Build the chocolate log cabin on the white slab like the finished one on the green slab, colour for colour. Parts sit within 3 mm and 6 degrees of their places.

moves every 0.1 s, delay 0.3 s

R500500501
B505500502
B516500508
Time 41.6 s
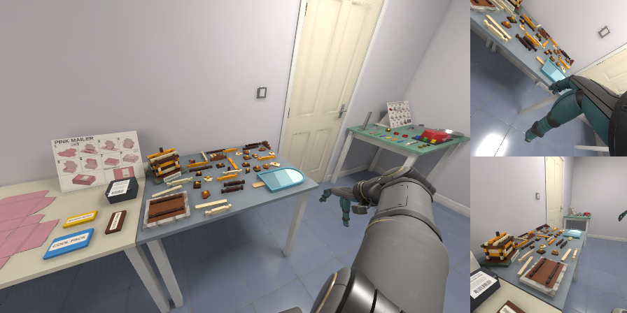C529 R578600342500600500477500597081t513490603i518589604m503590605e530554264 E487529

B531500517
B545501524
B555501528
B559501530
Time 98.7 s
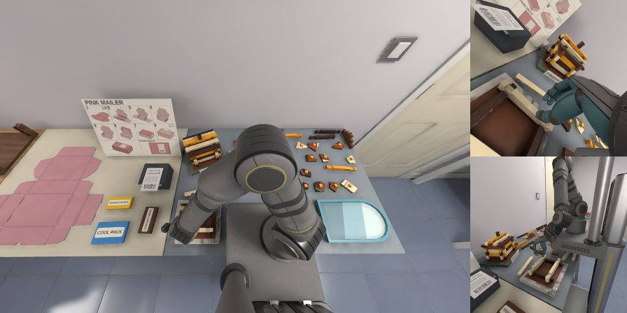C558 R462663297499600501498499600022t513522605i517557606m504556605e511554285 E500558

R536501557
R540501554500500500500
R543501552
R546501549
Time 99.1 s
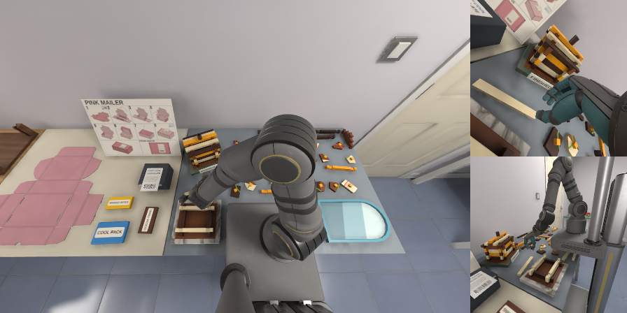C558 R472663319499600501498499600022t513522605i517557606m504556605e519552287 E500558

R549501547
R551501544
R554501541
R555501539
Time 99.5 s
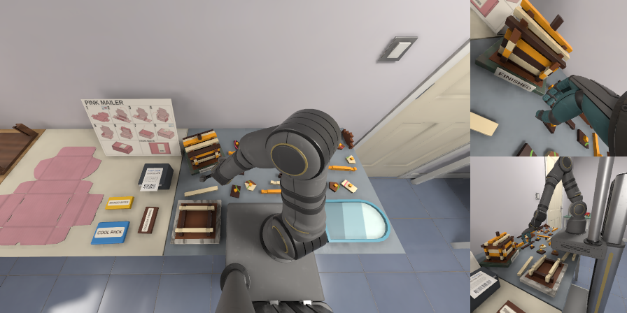C558 R487664338499600501497499600022t513522605i517557606m504556605e525551289 E500558

R556501538
R557502537500500499500
R558502536
R558501535
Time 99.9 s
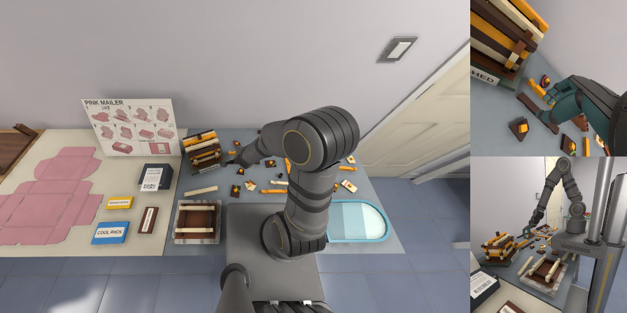C558 R506664352499600501497499600022t513522605i517557606m504556605e532551292 E500558

R558501534
R558501533500499500500
R558502534
R558501534
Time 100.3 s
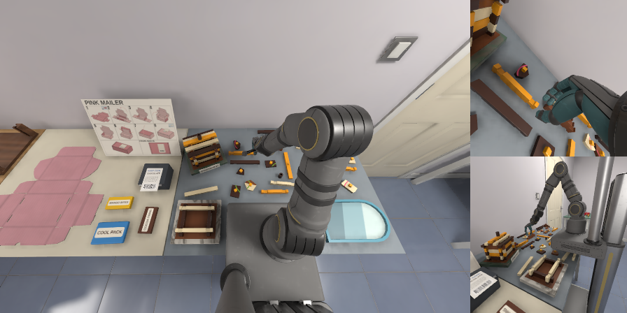C558 R527665365500600501497499600022t513522605i517557606m504556605e540553296 E500558

R558501535500500500500
R557501535
R556502537
R555502538
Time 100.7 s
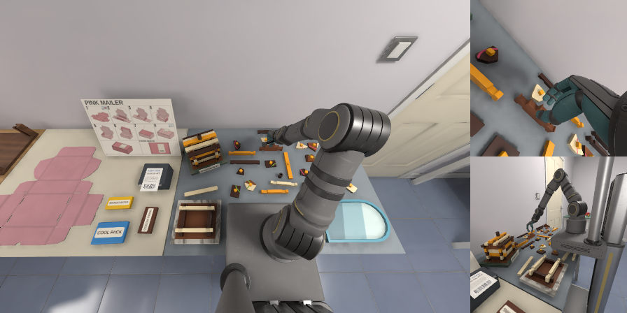C558 R547666377500600500497500600022t513522605i517557606m504556605e553557301 E500558

R553502540
R551502540
R543507537
R533514529
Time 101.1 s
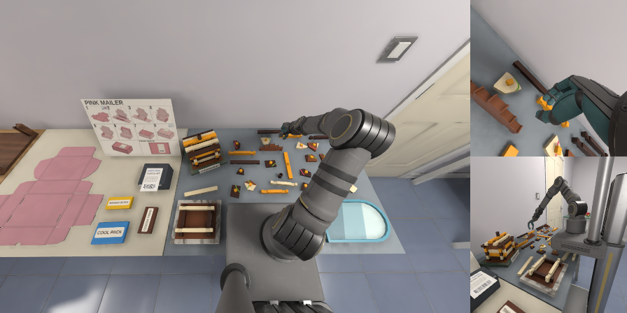C558 R567667390499600500497500600022t513522605i517557606m504556605e565566306 E500558

R520519519
R509520510
R503515504
R500508501
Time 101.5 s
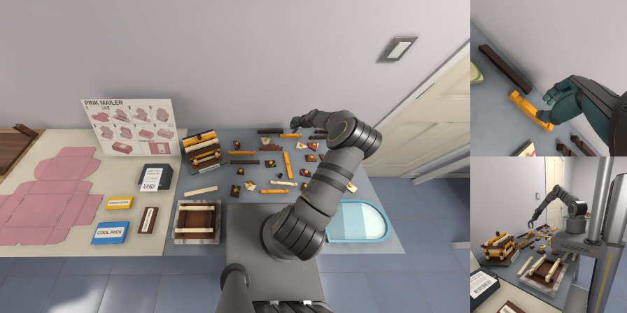C558 R581670403499600500496500600022t513522605i517557606m504556605e571578312 E500558

hold
hold
hold
hold
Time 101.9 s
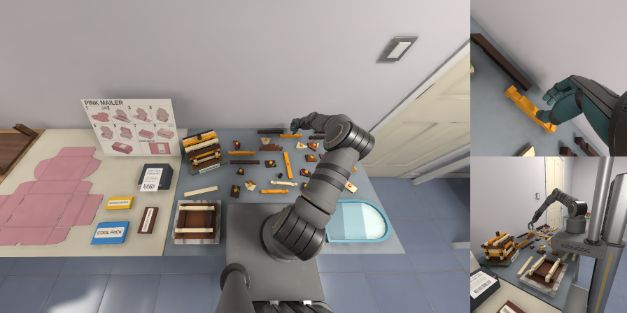C558 R583675404500600500497500600022t513522605i517557606m504556605e573584315 E500558

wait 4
R500500499
hold
hold
hold
R498506499
R497512497
R496517497
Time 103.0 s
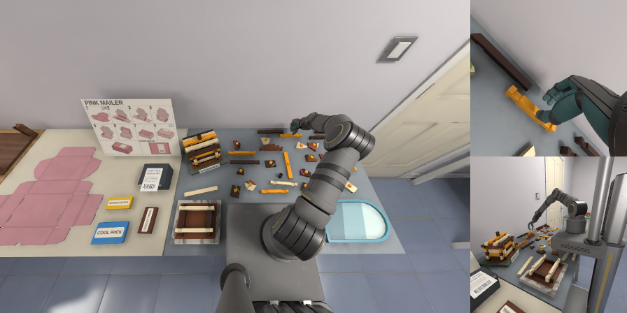C558 R583675404500600500497500600022t513522605i517557606m504556605e573584315 E500558

R498517498t500503500i500496500m500497500
R499514499t500505500i500494500m500495500
R499509499t500505500i500494500m500495500
Rt500505500i500494500m500495500
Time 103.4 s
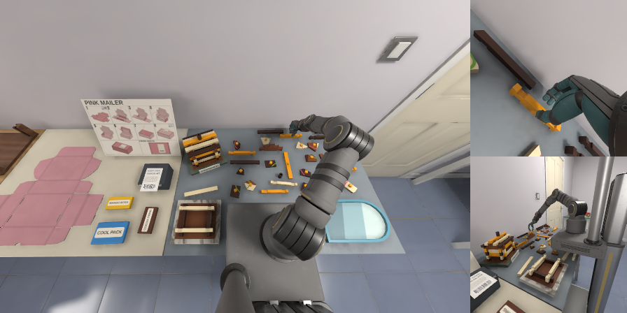C558 R582678403500600500497500600022t513522605i517557606m504556605e573585315 E500558

Rt500505500i500493500m500495500
R500500500t500501499i500498499m500499499
Rt500506498i500496498m500499499
Rt501510497i500495498m500499499
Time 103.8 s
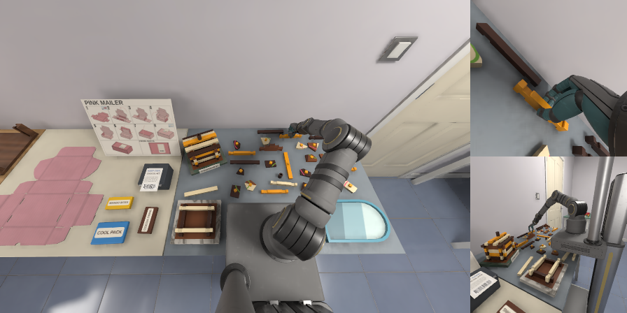C558 R582682403500600500497500600012t513526605i517551606m504551606e574587316 E500558

Ri500495498
Ri500494498m500498499
R500499500m500497499
R500493500
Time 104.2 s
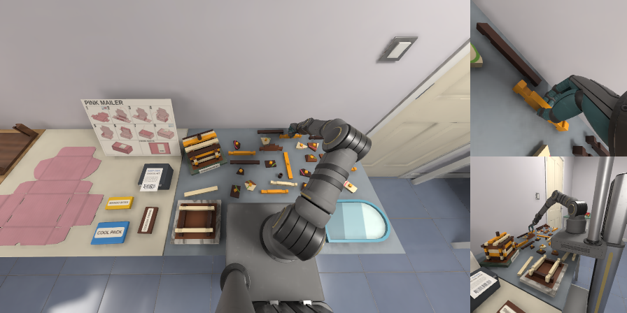C558 R582682403500600500497500600010t513527604i518549606m504550605e574587316 E500558

R500485500
R500473500
R500464500
R500463500499499500500
